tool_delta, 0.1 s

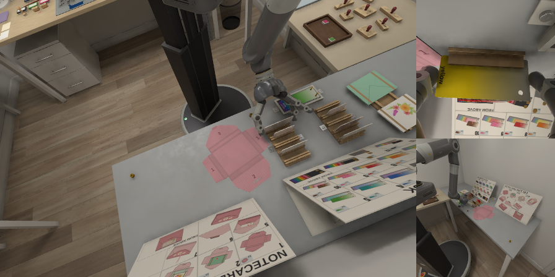R 169 675 359, 27 70 -66, 93 0 37, 117, tips 0 -73 176, 30 125 157, 0 67 178, -30 119 162. Base. Camera 1516, -14 90 41, 99 16 0

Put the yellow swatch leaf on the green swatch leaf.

R500500500500500500485t500502501i500494505m500494501r500503498 B500500500
